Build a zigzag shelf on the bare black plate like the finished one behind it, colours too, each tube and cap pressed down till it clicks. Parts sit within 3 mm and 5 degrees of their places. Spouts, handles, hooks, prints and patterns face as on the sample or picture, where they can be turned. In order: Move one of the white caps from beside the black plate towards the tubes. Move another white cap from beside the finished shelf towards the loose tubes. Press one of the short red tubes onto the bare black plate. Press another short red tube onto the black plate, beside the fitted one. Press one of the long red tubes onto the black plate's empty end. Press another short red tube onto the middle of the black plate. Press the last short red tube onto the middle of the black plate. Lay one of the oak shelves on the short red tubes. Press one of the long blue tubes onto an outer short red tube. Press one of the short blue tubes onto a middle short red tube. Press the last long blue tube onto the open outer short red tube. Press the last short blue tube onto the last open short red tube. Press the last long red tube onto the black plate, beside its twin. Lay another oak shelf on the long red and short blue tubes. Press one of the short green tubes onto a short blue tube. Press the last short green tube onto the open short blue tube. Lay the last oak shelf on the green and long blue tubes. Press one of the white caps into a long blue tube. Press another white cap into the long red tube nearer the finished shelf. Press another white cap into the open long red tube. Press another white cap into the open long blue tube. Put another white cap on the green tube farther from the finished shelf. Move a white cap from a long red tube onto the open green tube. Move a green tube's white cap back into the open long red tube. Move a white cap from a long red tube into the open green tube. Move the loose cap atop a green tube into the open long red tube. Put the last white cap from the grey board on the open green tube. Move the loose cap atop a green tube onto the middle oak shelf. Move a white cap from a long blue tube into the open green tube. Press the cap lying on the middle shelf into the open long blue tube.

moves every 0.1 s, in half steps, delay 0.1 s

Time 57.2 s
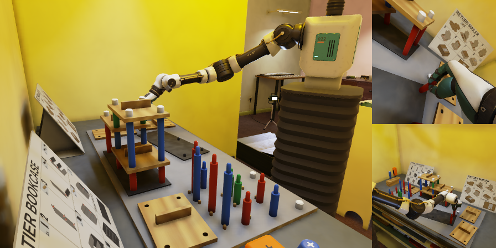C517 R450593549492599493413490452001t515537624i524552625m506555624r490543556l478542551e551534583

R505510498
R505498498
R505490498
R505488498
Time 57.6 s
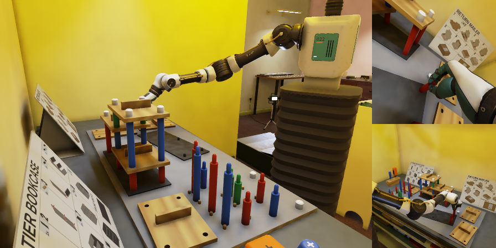C517 R450592549494600494413491452001t515537624i524553625m506555625r490543556l478542551e551534585

Rt502513495i498493497m500495497
Rt502515495i498492497m500494497
Rt502516495m500493497
Rt502512496i499494497m500495497
R505492498t500504499i499498499m500498499
R505496498t500499500i500501500m500501500
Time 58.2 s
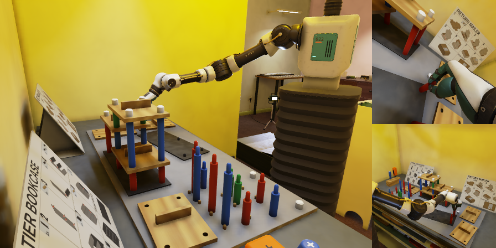C517 R450592549494600494413492452002t515537624i524553625m506556625r490543556l478542551e551533586

Rt500497500i500503500m500503500
R505494498t500495500i500505500m500505500
R504486500t501487500i500516500m500513500r500498504l500499504
R504476500t500490500i500514500r500499503l500499503
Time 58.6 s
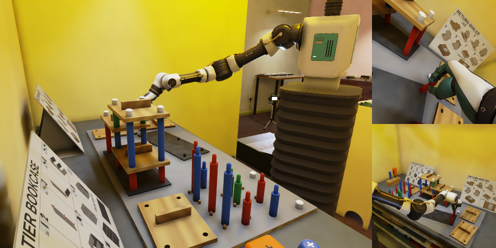C517 R450592549494600494413491452011t514533624i524557625m506560625r490543556l478542551e551533586

R504462500t500494500i500509500m500507500r500498506l501498505
R506450497501500498500m500501500r500499504l500500503
R515446476504500497500r500500504l500500503
R523448451505500496500r500500502l500500502
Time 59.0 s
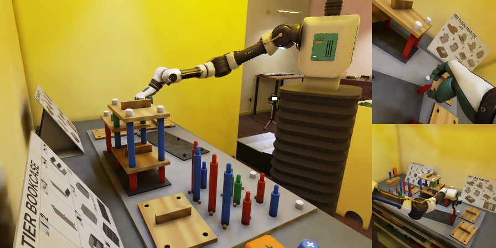C517 R451584548494600495413492452030t515524624i524569625m507570625r490541562l478540556e551529590

R534456427505498496500r500500502
R540468410503498495500r500500502l500500501
R544480403503498495500r500500502l500500501
R545486402
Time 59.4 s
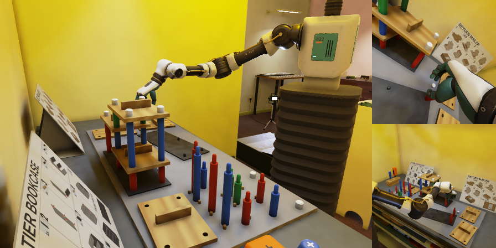C517 R458576532498600497413497451030t515524624i524569625m507569625r490541565l478540558e550531587

R547488402504500497500r500499501
R547490405l501499501
R550490404
R549490406
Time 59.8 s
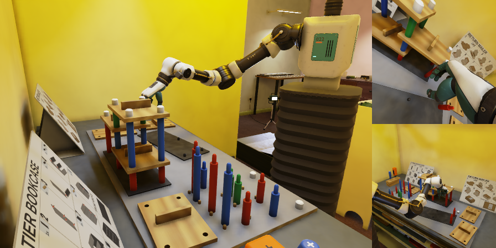C517 R468575512499600499413499451030t515524624i524569625m507569625r490540566l479539559e552542573

R549490406
R549490406
R550490409
R553490408
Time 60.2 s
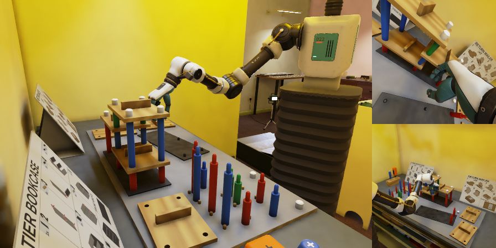C517 R478573492499600499413499451030t515524624i524569625m507569625r490540566l479539559e558550555

R553490408500502500500
R553488408
R552488410
R552488410
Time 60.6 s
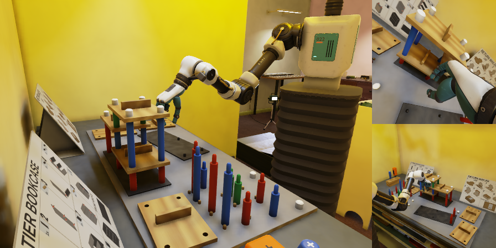C517 R489571472500600499412499452030t515524624i524569625m507569625r490540566l479539559e566553535

R552486410
R553486408
R553484408
R551484407500502500500
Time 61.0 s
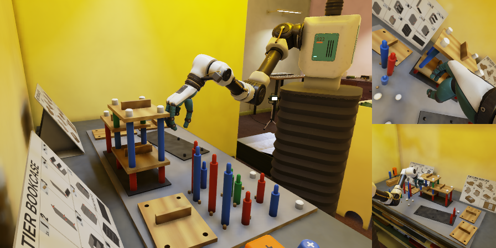C517 R499569453500600499412499452030t515524624i524569625m507569625r490540566l479539559e575551517

R546482404
R540482406500500500500
R532484417
R526486430
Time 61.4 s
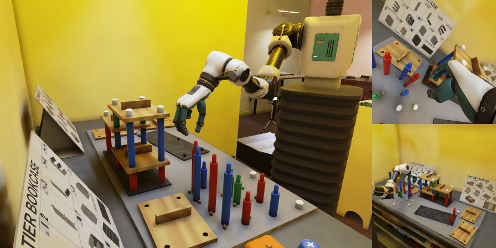C517 R508566432500600500412500452030t515524624i524569625m507569625r490540566l479539559e582543502

R519488451
R513490471
R508494489
hold
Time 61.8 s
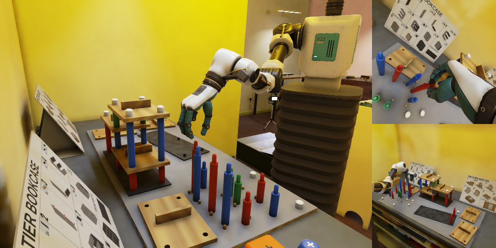C517 R511565423500600500412500452030t515524624i524569625m507569625r490540566l479539559e584535495

hold
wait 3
R501498503
hold
hold
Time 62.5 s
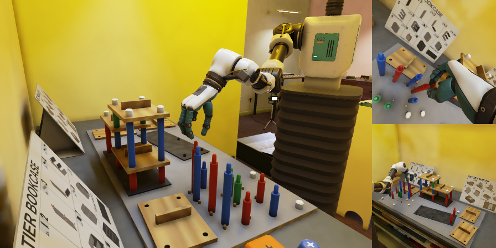C517 R511565423500600500412500452030t515524624i524569625m507569625r490540566l479539559e584535494

hold
R504506502500498500500t500503500i500499500m500499500
R502518501t501508498i499496499m500496499r500500498l500500499
R502530501t500503500i500499500m500498500r500500499l500501500
R502532501502500501500t501507499i500496500m500496499r500501498l500501498
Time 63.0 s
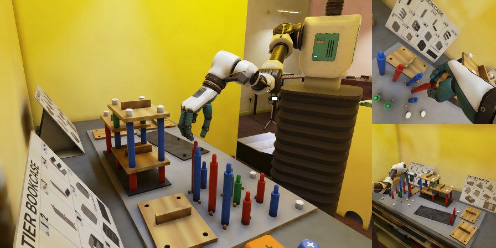C517 R511567423500600500413500451025t515527624i524568625m506568625r490540566l479539559e584536495

R504528502t500501501m500496501r500500501l500500501
R504518502t500502500i500496500
R504508502t499501500i500496500m500496500
Rt499503500i500496500m500494499
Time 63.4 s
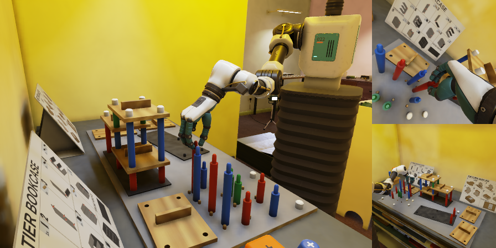C517 R511574423500600500413500451017t516531624i524564625m506563626r490540566l479539559e584537496

Ri500496500m500494500
Rt500503500i500496500
Rt500503500i500496500m500495500
Rt500503500i500495500m500495500
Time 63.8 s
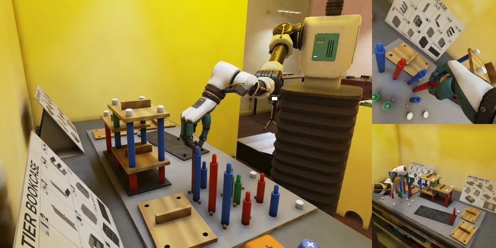C517 R511574423500600500413500451008t515534624i524559625m506557625r490540566l479539560e584537496

Rt500501501i500495500m500494500
Rt501500500i500498500m500499499
Rt501508498i499498499m499497498r500500499l500500499
Rt501515495i499496498m499495497r500500497l501500497
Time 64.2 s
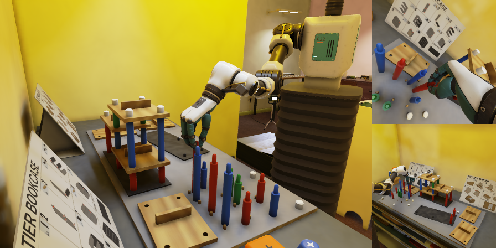C517 R511574423500600500413500451005t515534625i524555626m507553626r490540566l479539560e584537496

Rt501516494i498494497m499494497
Rt501510496m500496498r500500497l501501497
Rt501510497i498491497m500497499r500500497l501500497
R504486500r500500497l500500498
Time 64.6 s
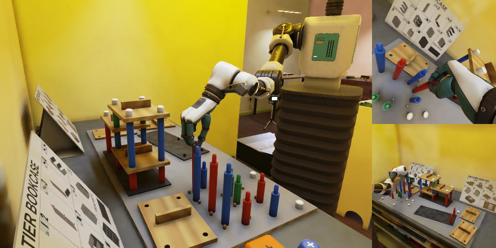C517 R511574423500600500413500451001t515538623i524557626m506551624r490540563l479539557e584537496

R504474500r500500497l500500498
R501460503
R496452512499500502500r500501497l500501498
R488452532
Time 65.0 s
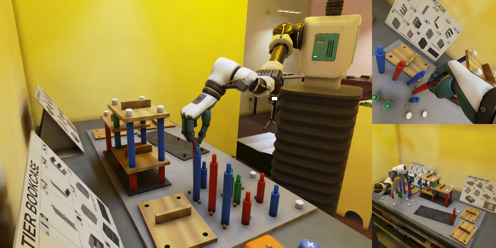C517 R511570423500600500413500451001t515538624i524556626m506551625r491540560l479540554e584536495

R483462554499500502500
R481478580r499501499l500501498
R486492596501500498500
R490500605t501511496
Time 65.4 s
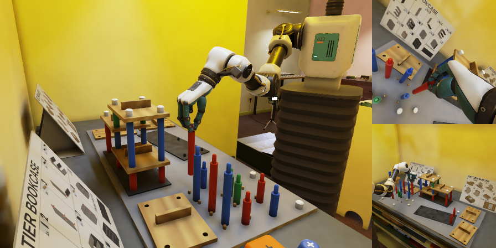C517 R507563434498600499413498451001t515538624i524556626m506551625r490541557l479541552e581542501

R493502605501500498500t501513495i498490496m500497498r500501499
R493504605t502515495i498489496m500496498
R493504605r500502499
R495504604t502515495
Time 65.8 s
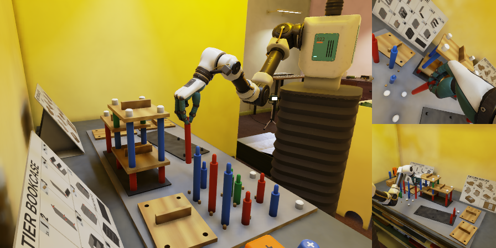C517 R504564456499600500413499451000t515538624i525556626m506551625r490542556l478541551e577553517

R495504604t501512496m500497499
R496504593t501509497i497490496m500498499
R499502576
R502502553t502509497
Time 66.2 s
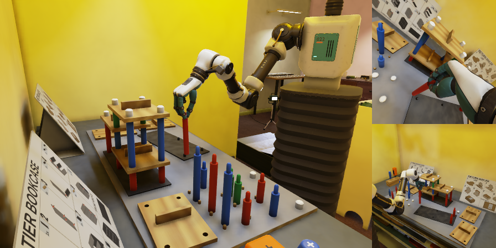C517 R503566478499600500413499452000t514539624i525556626m506550625r490543556l478541551e572559539

R504500531m500499500
R502498513
R503496504502500501500
hold
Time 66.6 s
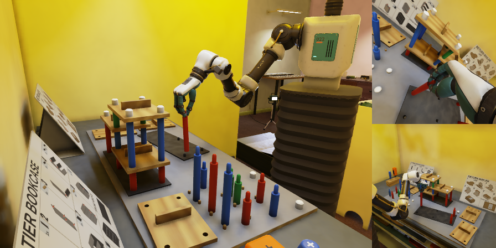C517 R502567486500600500413500452000t514539624i525556626m506550625r490543556l478541551e569560549

hold
hold
R504498502496500503500
R504500505495500506500
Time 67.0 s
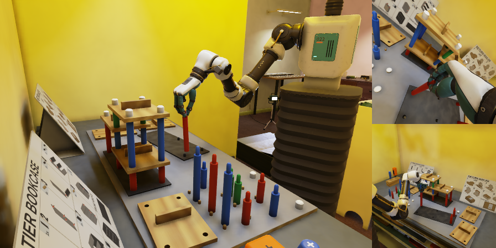C517 R502567486499600501413500451000t514539624i525556626m506550625r490543556l478541551e569560549

R506502505494500508500
R507502504494500508500t503509497i496489496
R506506501
R504512500
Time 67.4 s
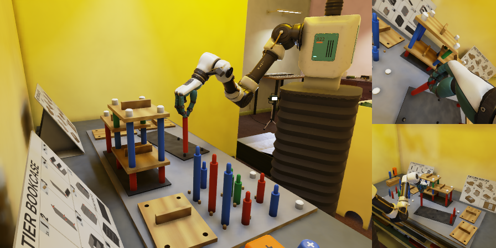C517 R503568487495600496413493452000t514539624i525556626m506550625r490543556l478541551e571561554

R503514499499500502500m500501500
R503514499
R504516502t503512496i497488495
Rt503513495i497487494m500499500
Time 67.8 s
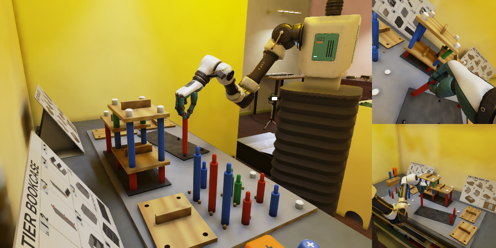C517 R503569486492600495413491452000t515539624i524556626m506550624r490543556l478541551e572562555

Rt503515495
R501514498t503514495
R501512498
R503504499
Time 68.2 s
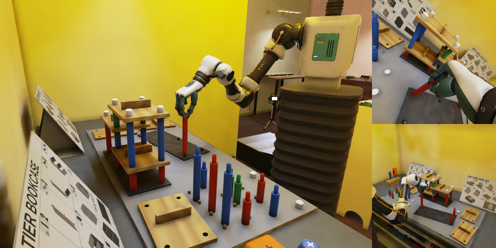C517 R503569487492600494413490452000t515539623i524557626m506550624r490543556l478541551e572562555

R503496499
R503486499
R503480499
R503482499t503509497i498488496m500501501
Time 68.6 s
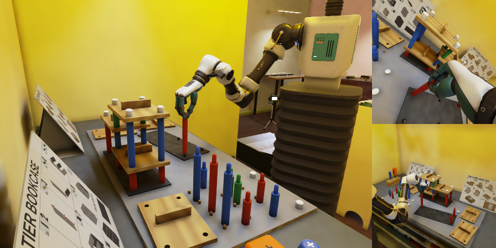C517 R503569487493600495413492452000t515539624i524557626m506550624r490543556l478541551e572562555

hold
hold
Rt502509497
R503496499
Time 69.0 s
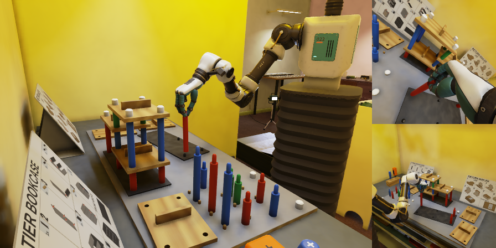C517 R503567487493600495413492452000t515539624i525556626m506551625r490543556l478541551e571561554

hold
hold
R503502499498500504500
R502506501495500504500
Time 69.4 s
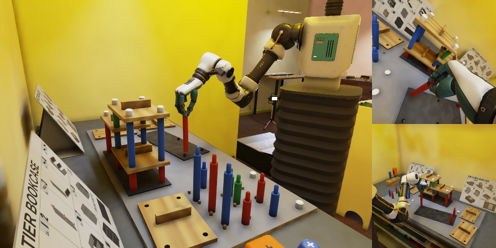C517 R503567487493600495413492452000t515539624i525556626m506551625r490543556l478541551e571561554

R504512502
R504514502499500502500
R503516499
R503514499
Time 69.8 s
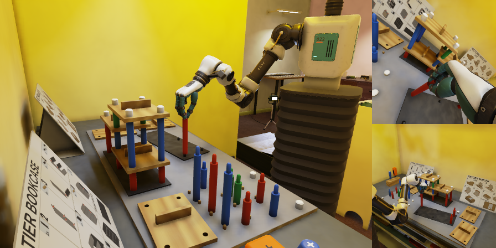C517 R503570487491599493413489452000t514539624i525556626m506551625r490543556l478541551e573562557

hold
hold
R503496499
hold
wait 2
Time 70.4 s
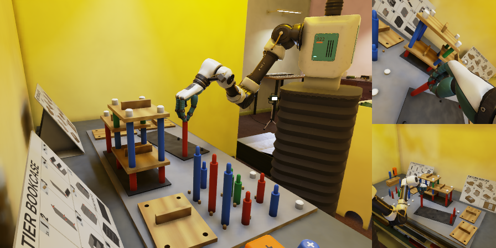C517 R503572487491599493413489452000t514539624i525556626m506551625r490543556l478541551e574563557

R503508499
R503518499
R504526502t504510497i496488495m500500499
R504534502t504512496i496487495m500499500
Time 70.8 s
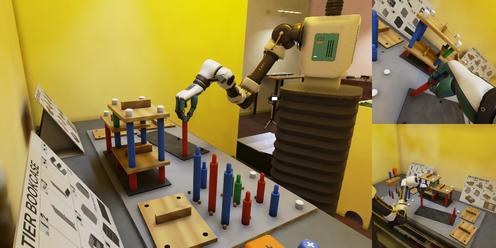C517 R503572487490599493413488452000t514539624i525556626m506550625r490543556l478541551e574563557

R502534501t502514495i497491497m500495497
R500532500i498490496m500494497
R500522500
R500510500
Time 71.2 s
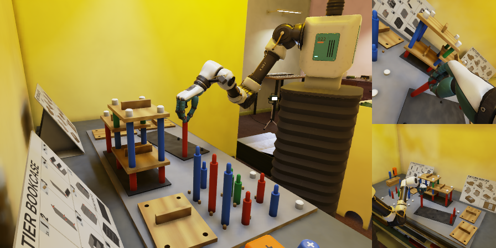C517 R503573487489599492413487452000t514540623i525557626m506550624r490543556l478541551e575564558

R500498500
R501490498
R503488499
hold
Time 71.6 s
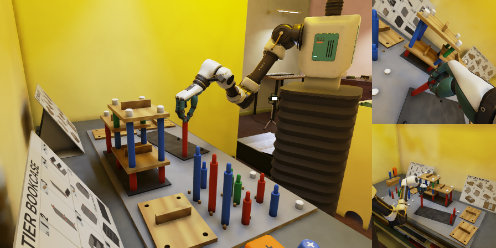C517 R503572487492599493413489452000t514539623i525556626m506548623r490543556l478541551e574563557

Rt502515494
hold
R503492499t502512496i497492497m500497498
R503494499t501504499i499497499m500499499
R503496499t500499500i500501500m500501500
Rt500497500i500503500m500503500
R503494499t500495500i500505500m500506500
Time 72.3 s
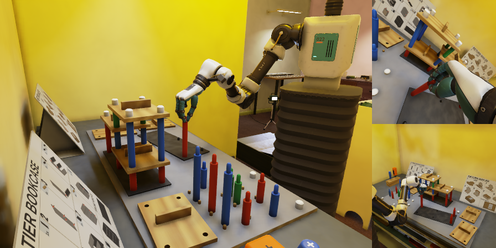C517 R503572487491599493413489452001t515538624i525558626m506549623r490543556l478541551e574563557

R503486499t500485500i501514499m500517500r500498503l500500503
R503476499t500488500i499512499m500522501l500499503
R503464499t500493500i499506499m500518501r500498506l501498506
R505454496501498498500i498500500m500506501r500500504l500499504
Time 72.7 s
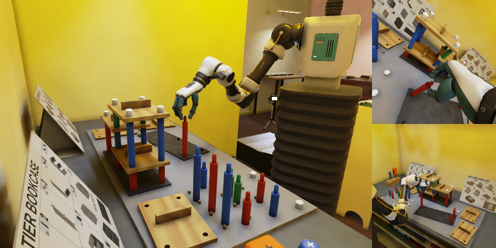C517 R503569487491599493413489452029t514525624i525571625m506568624r490541559l478541553e573563556

R513456484504492497500m500499501r500500503l500500503
R522466471505484496500r500500502l500500502
R530482455505474494500r500500502
R538494445506468492500r500500502
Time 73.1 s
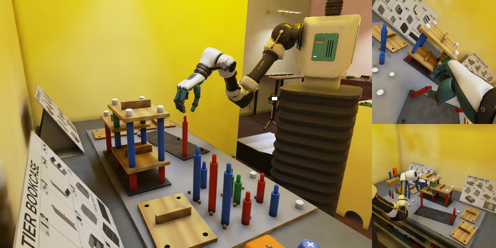C517 R506561482494600495417492445030t515525624i524570625m506570625r490541563l478540558e571561551

R541506440505466494500r500500502l501500501
R541512438505464496500
R544514437504464497500r500499501
R545516436504462497500l500499501
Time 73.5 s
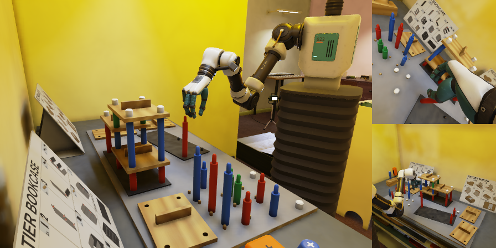C517 R514563470499600498434498425029t515525624i523569625m506570625r490541565l479540559e574561538

R547518436501462498500
R546518438501464498500
R546516438500464500500
R547518436500462500500
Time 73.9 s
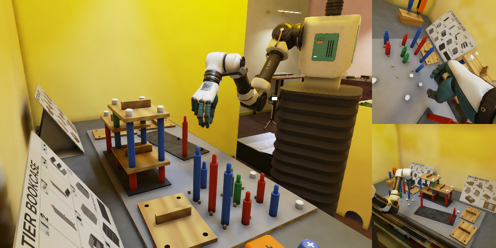C517 R524568456501600500457500410029t515525624i523569625m506570625r490540566l479539560e580560527

R547518436500462500500
R547518436500464500500
R549518437500464500500
R549518437500464500500
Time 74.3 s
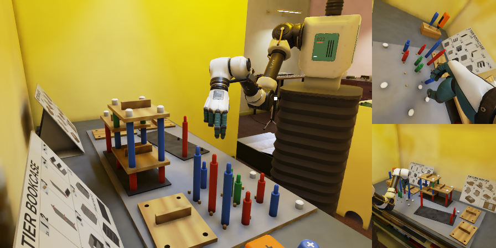C517 R533573443501600501483501401029t515525624i523569625m506570625r490540566l479539560e585558517

R548518439500464500500
R549518440500464500500
R549518440498464499500
R549518440497464501500
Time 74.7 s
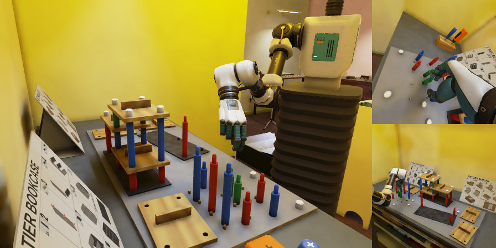C517 R543577429501600501510501401029t515525624i523569625m506570625r490540566l479539560e589553508

R551520441499462502500
R550520443500464500500
R546518452498468499500
R539514460497474501500
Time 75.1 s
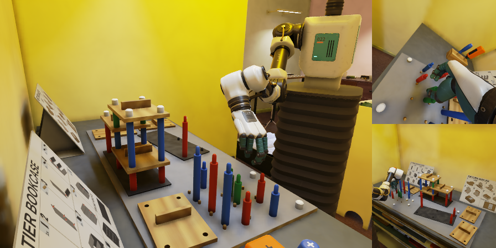C517 R553582417501600501537501407029t515525624i523569625m506570625r490540566l479539560e591546499

R527510474499482502500
R520504483499488502500
R510500494
hold
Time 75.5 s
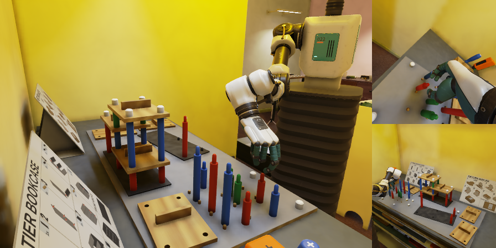C517 R558585412500600501548501412029t515525624i523569625m506570625r490540566l479539560e591540494

hold
R502508501498500499500t501501500i500499500
R504520502t501506499i500497499m500497499r500500499l500501499
R504530502t500501500i500499500m500499500r500501500l500501500
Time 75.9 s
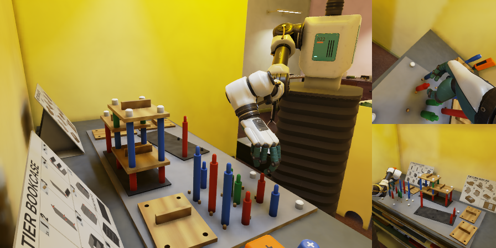C517 R558586412500600500548500412029t515525624i523569625m506570625r490540566l479539560e591540494

R504532502t500505499i500497499m500497499r500500498l500501498
R502528501t500501501i500497501m500497501r500500501l501500500
R502518501
R502506501t500501501i500497501m500497501
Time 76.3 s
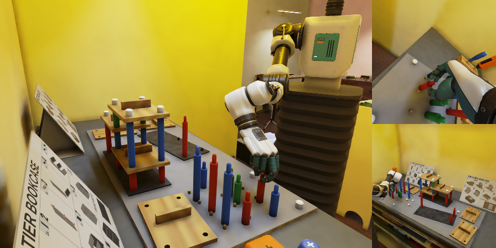C517 R558593412500600500548500412021t515529624i524566625m506566625r490540565l479539559e591541495

Rt500503500i500494500m500495500l500500501
Rt500504500i500494500m500495500
R504496500t500504500i500493500m500495500
Rt500504500i500494500m500495500
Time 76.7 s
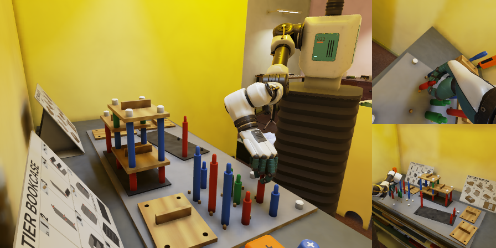C517 R558594412500600500548500412012t515532624i524559626m506561625r490540566l479539560e591541495

Rt500504500i500493499m500495500
Rt500504500i500494499m500494500
Rt500499500i500498500m500494500
Rt500503499i499498499m500498499
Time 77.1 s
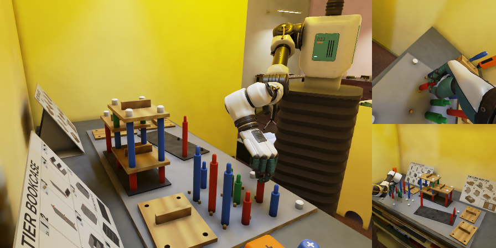C517 R558594412500600500548500412004t515535625i524553626m506555626r490540566l479539560e591541495

Rt501510497i499496498m500497497r500500498l500500498
Rt501515495i499494498m500497497r500500497
Rm500495498r500500497l501500497
Rt501512496m499494497r500500497
